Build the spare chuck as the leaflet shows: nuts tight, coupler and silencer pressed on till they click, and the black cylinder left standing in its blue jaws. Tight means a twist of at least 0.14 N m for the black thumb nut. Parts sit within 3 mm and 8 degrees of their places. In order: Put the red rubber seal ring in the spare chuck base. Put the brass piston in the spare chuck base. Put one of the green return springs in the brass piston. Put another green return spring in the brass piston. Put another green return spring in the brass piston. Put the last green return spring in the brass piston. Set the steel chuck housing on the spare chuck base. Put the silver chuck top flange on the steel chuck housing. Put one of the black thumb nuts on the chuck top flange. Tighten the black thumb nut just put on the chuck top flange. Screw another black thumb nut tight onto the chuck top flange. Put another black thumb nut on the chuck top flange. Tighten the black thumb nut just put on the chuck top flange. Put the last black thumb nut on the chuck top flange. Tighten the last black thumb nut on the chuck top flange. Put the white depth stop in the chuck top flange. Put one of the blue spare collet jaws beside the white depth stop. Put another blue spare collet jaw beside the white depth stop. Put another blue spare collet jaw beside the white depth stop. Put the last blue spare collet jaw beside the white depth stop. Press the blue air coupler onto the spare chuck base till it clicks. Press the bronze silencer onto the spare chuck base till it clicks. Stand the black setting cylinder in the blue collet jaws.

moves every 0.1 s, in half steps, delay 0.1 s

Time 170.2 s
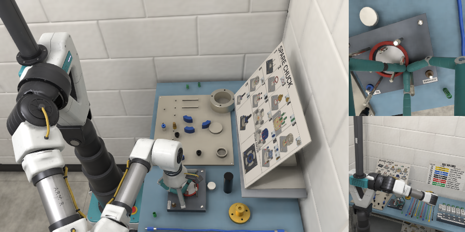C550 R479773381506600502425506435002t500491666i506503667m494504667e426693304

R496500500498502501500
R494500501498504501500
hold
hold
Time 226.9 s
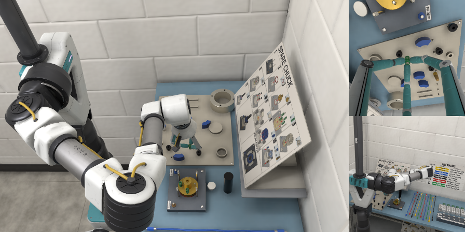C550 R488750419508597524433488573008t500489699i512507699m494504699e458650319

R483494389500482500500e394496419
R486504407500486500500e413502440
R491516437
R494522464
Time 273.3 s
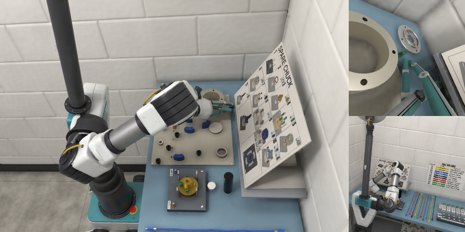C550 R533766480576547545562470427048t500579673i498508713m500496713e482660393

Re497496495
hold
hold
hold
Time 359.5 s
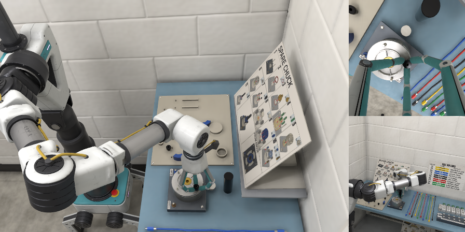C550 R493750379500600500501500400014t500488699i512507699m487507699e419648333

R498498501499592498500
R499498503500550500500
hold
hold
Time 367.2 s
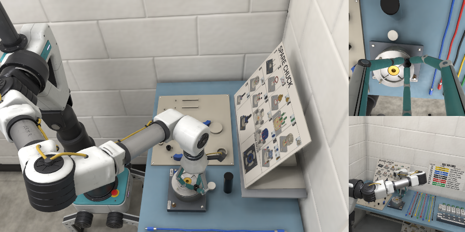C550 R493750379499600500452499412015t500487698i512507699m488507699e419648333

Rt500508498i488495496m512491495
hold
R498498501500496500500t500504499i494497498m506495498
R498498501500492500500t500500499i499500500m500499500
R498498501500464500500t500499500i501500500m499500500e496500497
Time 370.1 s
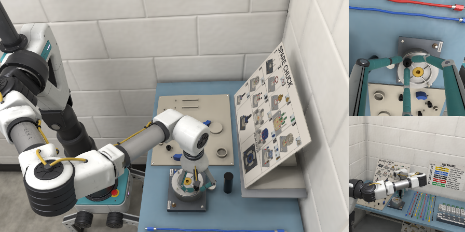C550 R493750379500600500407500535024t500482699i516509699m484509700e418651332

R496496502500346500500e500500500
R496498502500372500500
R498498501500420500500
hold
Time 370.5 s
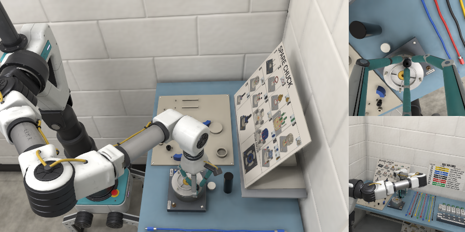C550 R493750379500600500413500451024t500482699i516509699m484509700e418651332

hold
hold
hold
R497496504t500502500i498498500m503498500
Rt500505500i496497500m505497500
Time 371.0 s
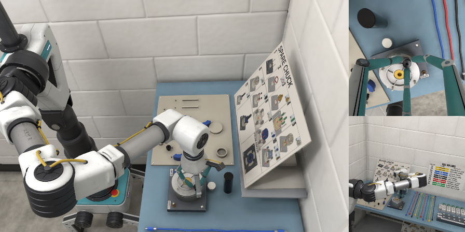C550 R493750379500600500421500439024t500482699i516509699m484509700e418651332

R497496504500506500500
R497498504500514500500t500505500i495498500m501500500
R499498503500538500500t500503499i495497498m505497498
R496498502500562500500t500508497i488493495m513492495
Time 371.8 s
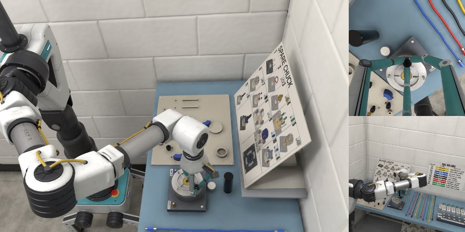C550 R493750379500600500401500484015t500487699i513506699m489507699e418651332

R499496503500636500500t500511496i482494494m514490494
R497496504500636500500t500512495i480493492m516489493e500498500
R497496504499638498500t500514495i479492492m518488492
R497496504499638498500e501494502
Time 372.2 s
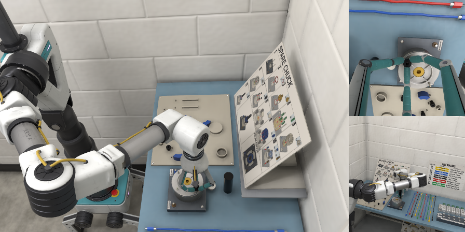C550 R493750379500600500419500558015t500487699i513506699m488507699e418651332

R497496504500638500500
R497496504500636500500
R497496504500636500500e500500500
R497496504499636498500
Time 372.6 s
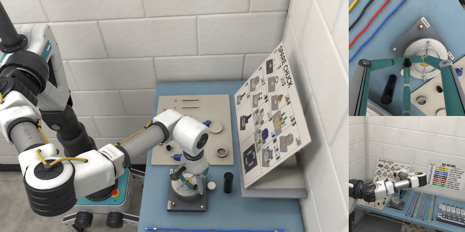C550 R493750379500600500485500599014t500487699i513506699m488506699e418650332

R497496504499638498500e501492502
R497496504499638498500
R498496505500638500500
R498496505500636500500e500500500
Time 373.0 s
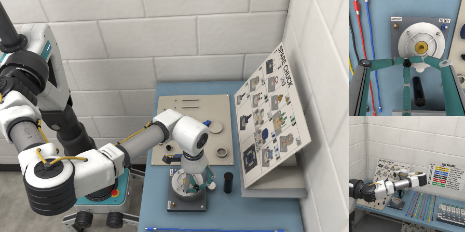C550 R492750379500600499560501580014t500487699i513506699m488506699e418649333

R499496503499636498500
R499496503499636498500e497496499
R499496503499638498500
R499496503501638497500e497494499
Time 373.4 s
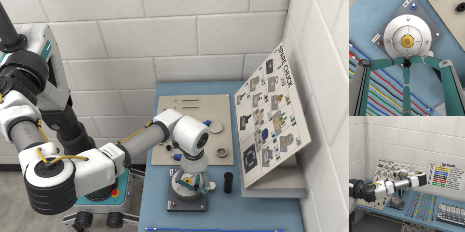C550 R492750379499600499599501513014t500487699i512506699m488506699e419649333

R499496503501638497500
R499494503499636498500
R499496503499636498500i480493492m519490492e500500500
R499496503500636500500
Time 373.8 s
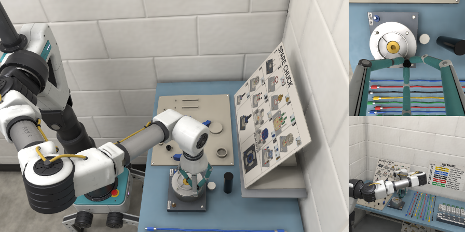C550 R492750379500600500578500438014t500487699i512506699m488506699e418648333

R499494503499638498500e497494499
R499494503499638498500
R498496501499638498500e497494499
R498496501499630498500
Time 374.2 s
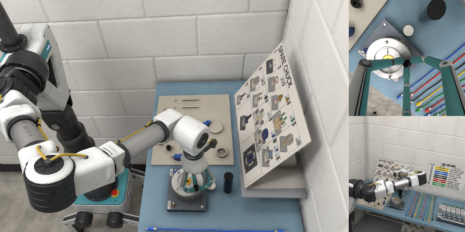C550 R493750379500600499510499401014t500487699i512507699m487507699e419648333

R498494501499592498500
R496496502500550500500
Rt500513496i480491492m520490492
hold
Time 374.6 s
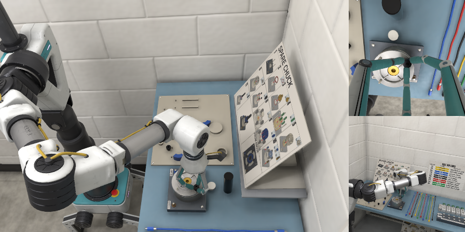C550 R493751379500600499453499412014t500487698i512507699m487507699e419647333

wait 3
R496494502
hold
hold
R496494502500494500500t500507498i490496497m510495497
R496494502500482500500t500501500i499500500m500500501
R496494502500440500500t500499500i501500500m499500500e496500497
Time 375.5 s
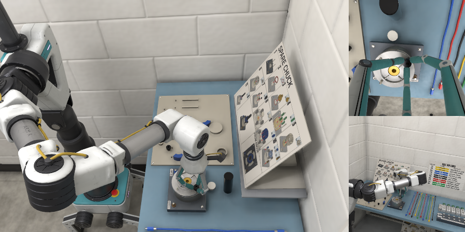C550 R493750379499600500452499412015t500487699i512507699m488507699e419647333

R496496502500396500500t500499499i501501499m499501499
R496496502500364500500t500498499i501501499m499501499e500500500
R498498501500350500500t500498500i502501500m498502500
R498498501500348500500
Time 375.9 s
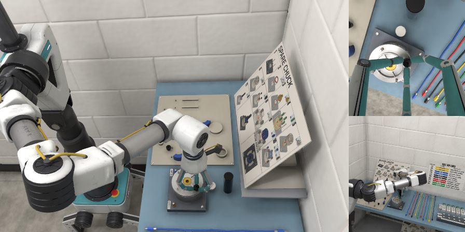C550 R492750379500600500498500400019t500485698i514509699m486508699e418648333

R499498503500346500500e499506498
R496498502500346500500t500499500
R497496504500346500500
R497496504499346503500e499506498
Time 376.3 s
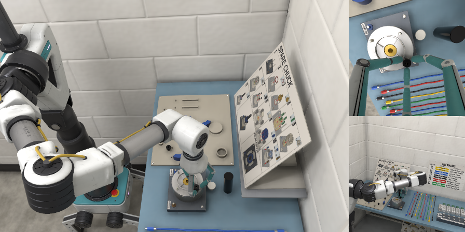C550 R493750379500600500577500436023t500483699i516509700m484509700e418648333

R499496503499346503500t500499501
R499496503498346501500e499506498
R499498503500346500500
R496498502500346500500e499506498
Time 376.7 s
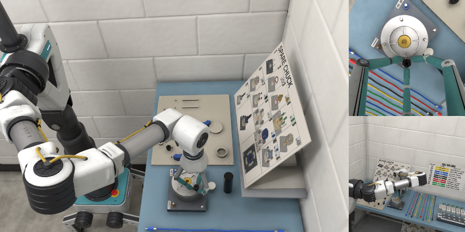C550 R493750379500600499598500520024t500481700i516509700m484509700e418649333

R496498502501346502500
R499498503501346502500e500500500
R499498503500346500500
R498498501500346500500
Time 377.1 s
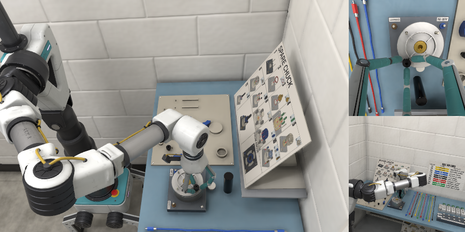C550 R492750379500600500546500589024t500481700i516509700m484509700e418650332

R496496502500346500500e499506498
R496496502498346501500
R499496503498346501500e500500500
R497498504500344500500
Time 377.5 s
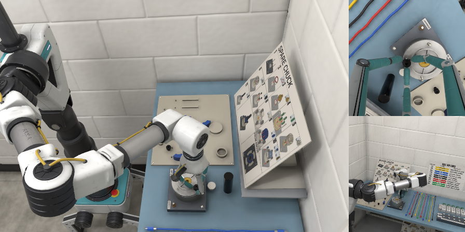C550 R492750379500600500459500591024t500481700i516509700m484509700e418651332

R499498503500344500500e500500500
R498498501500346500500
R498496501500346500500
R496496502500346500500e499506498
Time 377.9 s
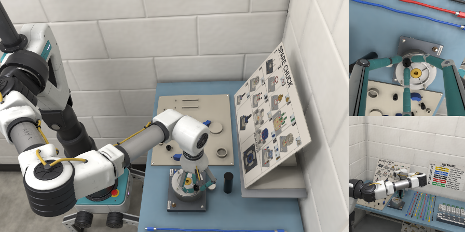C550 R492750379500600500403500524024t500481700i516509700m484509700e418651332

R496496502500354500500
R497498504500396500500
R497498504500444500500
hold
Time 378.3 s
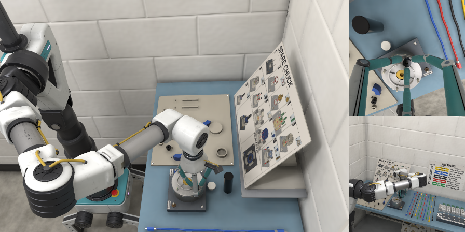C550 R492750379500600500416500445024t500481700i516509700m484509700e418651332

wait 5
R499498503
hold
hold
R500498500t500506500i496497500m504498500
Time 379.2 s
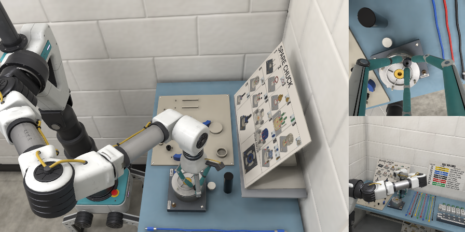C550 R492750379500600500421500439024t500481700i516509700m484509700e418652332

hold
R500498500500506500500t500506500i495498500m505497500
R499498503500514500500t500504499i497498499m504498499
R499498503500538500500t500509497i490494496m511494496
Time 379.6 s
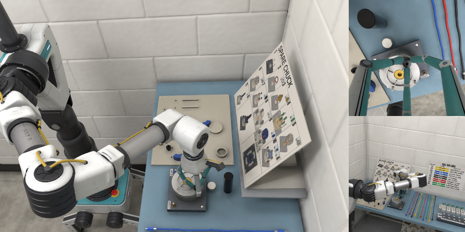C550 R493750379500600500420500440017t500486700i513508700m486508700e418652332

R499498503500562500500t500514494i483490492m518489492e501494502
R498498501499594498500t500515494i480489491m520487491
R498496501499616498500
R496496502499630498500i480490492e500500500
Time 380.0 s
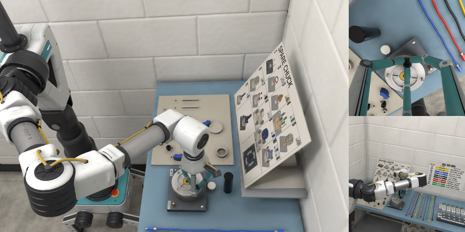C550 R493750379500600500403500475014t500488699i512506699m488508699e418651332

R496496502500634500500i480491492
R497496504500636500500
R497496504500636500500e500500500
R497496504499638498500t500512496i483493494m516489493
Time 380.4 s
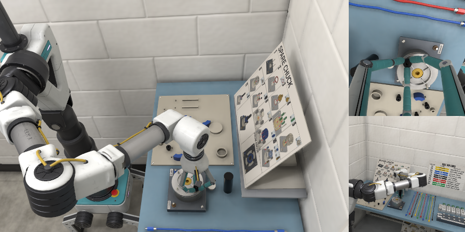C550 R493750379500600500413500550014t500488699i513506699m488508699e418651332

R497496504499638498500t500513495i481492492m517488492e501494502
R497496504500638500500t500514495i479491492m518488492
R500496504500636500500
R500496504500636500500e500500500
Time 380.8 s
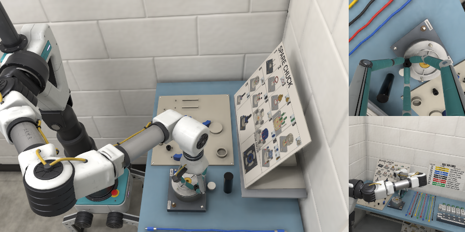C550 R493750379500600500466500594014t500487699i512506699m488507699e418650332

R500496504499636498500
R500496504499636498500e501494502
R500496504499636498500
R500496504499638498500e501494502
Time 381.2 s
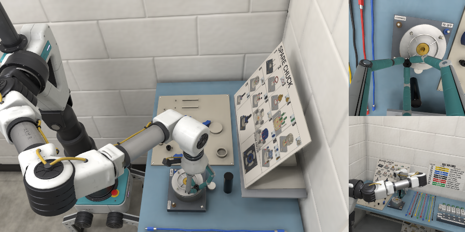C550 R492751379500600499552501586014t500487699i513506699m488507699e418650332

R500496504499638498500
R502496504501638497500e501494502
R501496502501636497500i480493492
R501496502501636497500
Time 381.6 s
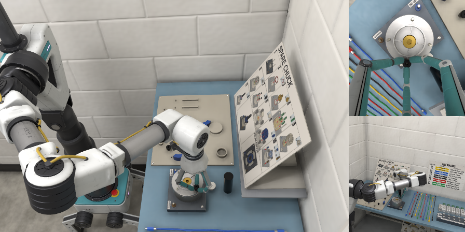C550 R492751379500600499597501523014t500487699i512506699m488506699e419649333

R501496502499636498500e500500500
R501496502500638500500
R501496502499638498500e501494502
R501496502499638498500
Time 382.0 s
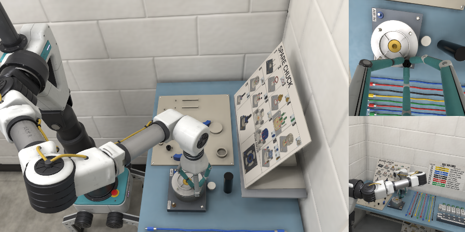C550 R492751379499600499584500446014t500487699i511507699m487506699e419649333

R500496500499636498500
R500498500499636498500i482491493m520490492e496500497
R498498501499638498500
R498496501499638498500e497496499
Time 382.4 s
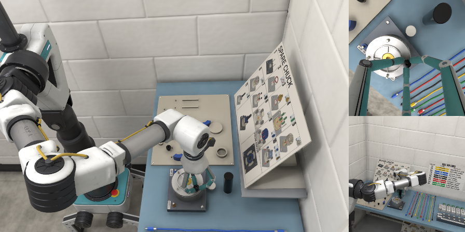C550 R493751379499600499521500402014t500487699i511507699m487506699e419648333

R498496501499630498500
R498496501499592498500
R498498501500550500500
hold
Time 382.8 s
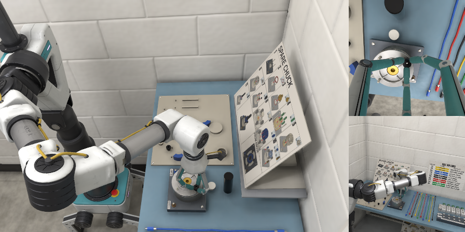C550 R493751379500600499455499411014t500487699i512507699m487507699e419648333

hold
hold
R498496501499494498500t500511496i485494494m515492494
R498496501499482498500t500504499i495498498m505497498
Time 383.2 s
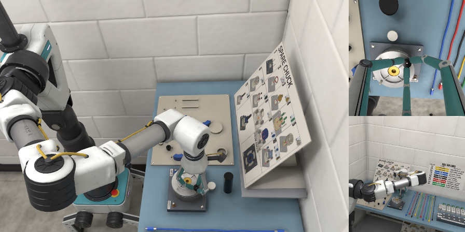C550 R493751379499600500452499412014t500487699i512507699m487507699e419648333

R496496502500442500500t500499500i501500500m499500500e500500500
R496498502500400500500t500499500i501500500m499501500
R497498504500368500500t500498500i502500500e500500500
R497498504500356500500t500498500i502501500m499502500
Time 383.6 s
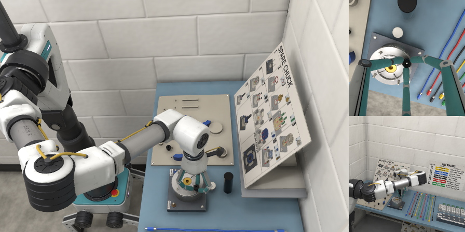C550 R493751379500600500477499403018t500485700i513508699m485507700e419648333

R498496501501352502500t500498500i502501500
R498496501501350502500e499504498
R498498501501350502500t500499500i501501500
R497498504500350500500t500499500
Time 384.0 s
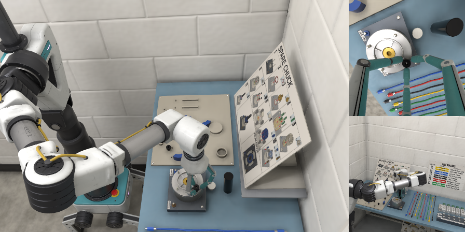C550 R493751379500600500566500425023t500483700i515509699m484509700e419648333

R497498504500352500500t500499500e499506498
R497496504500352500500
R498496501500352500500
R499498503498350501500e499508498
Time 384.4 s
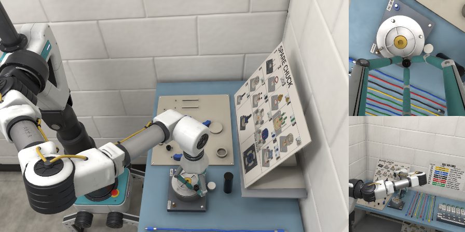C550 R493751379500600500600500502024t500482700i516509699m484509700e418649333

R496498502498350501500
R497498504498350501500e500502500
R497496504501352502500
R499496503501352502500e500500500
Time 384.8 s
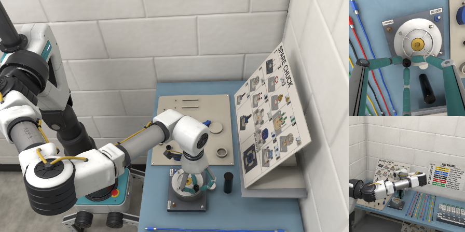C550 R493751379500600499563501578024t500482700i516509699m484509700e418650332

R499498503501352502500
R499498503500350500500
R496498502500350500500e499506498
R496496502500350500500
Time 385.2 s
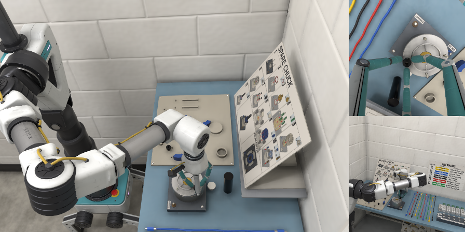C550 R493751379500600500481500598024t500482700i516509699m484509700e418651333

R498496501500352500500e500500500
R499496503500352500500
R498498501500352500500
R496498502500358500500e499506498
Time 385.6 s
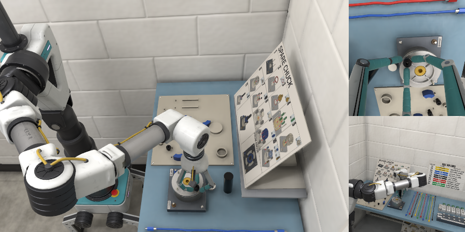C550 R493751379500600500413500550024t500482700i516509699m484509700e418651332

R496498502500398500500
hold
hold
R499498503500496500500
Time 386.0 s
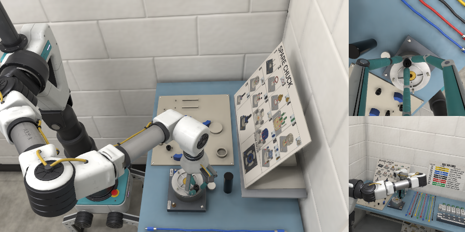C550 R493751379500600500400500497024t500482700i516509699m484509700e418651332

hold
hold
hold
R496496502t500505500i496497500m505498500
hold
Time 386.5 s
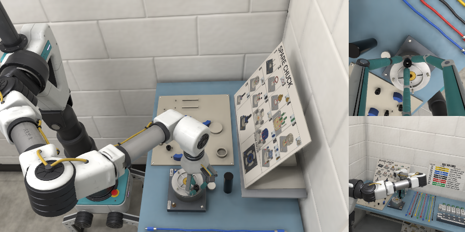C550 R493751379500600500400500496024t500482700i516509699m484509700e418651332

R496496502500506500500t500505500i496498500m505498500
R496498502499516498500t500502499i498499499m503499499
R496498502499538498500t500507497i491495496m509495496
R496498502500562500500t500512495i483491493m516490493
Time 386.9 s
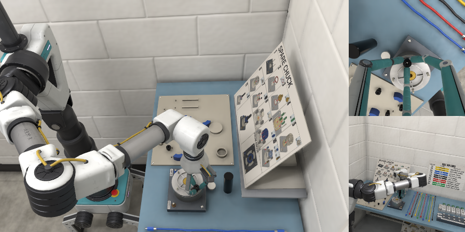C550 R493751379500600500400500499017t500486700i514508700m487508700e418651332

R498496501500592500500t500515495i480490492m519488492e501494502
R498496501500616500500i480491492
R497496504499630498500
R497496504499634498500m519489492e500500500
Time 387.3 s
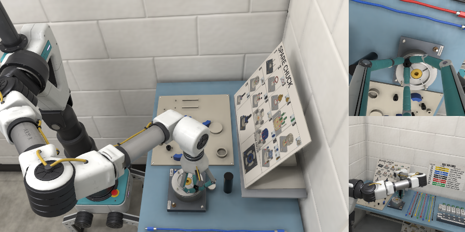C550 R493751379500600500410500544014t500487699i513506699m488507699e418651332

R497496504500634500500
R497496504500636500500e501494502
R497496504500636500500
R497496504499636498500
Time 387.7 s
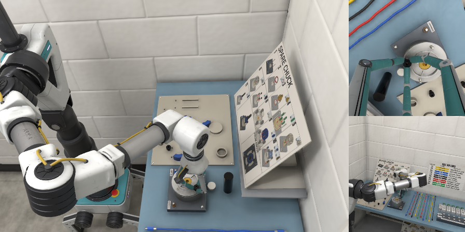C550 R493751379500600500467500594014t500487699i513506699m489507699e418651332

R497496504499636498500e500500500
R497496504499636498500
R497496504500636500500e501494502
R497496504500636500500
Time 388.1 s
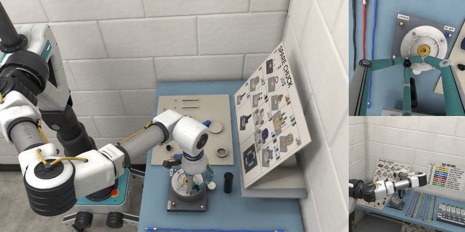C550 R493751379500600499544501590014t500487699i513506699m488507699e418650332

R499496503500636500500i480492492m518488492
R499496503499628498500e500500500
R499496503499592498500
hold
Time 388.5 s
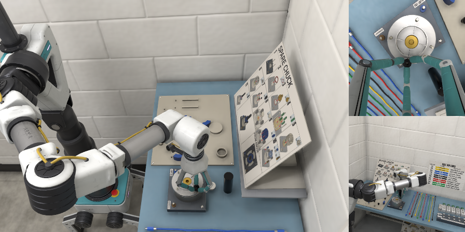C550 R492751379499600499595501532014t500487699i513506699m488507699e419650333

hold
hold
Ri479493492
hold
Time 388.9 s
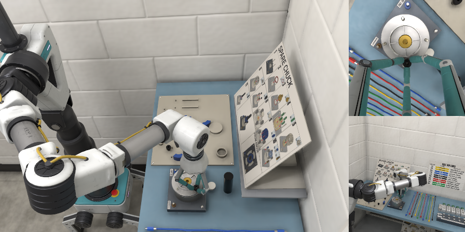C550 R492751379500600499599501512014t500487699i513506699m488507699e419649333

R500496504500498500500t500507498i489497497m509494497
R500494504500492500500t500499500i500499500m501500500
R500494504500486500500i501500500m499500500
R500496504500480500500t500499500i501501500m499501500
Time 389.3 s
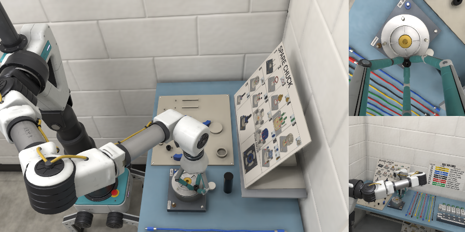C550 R493751379499600499599501513016t500486699i513506699m488507700e419649333

R497496504500482500500t500499500i502502500m499501500
hold
Rm499501499
R498498501t500500499
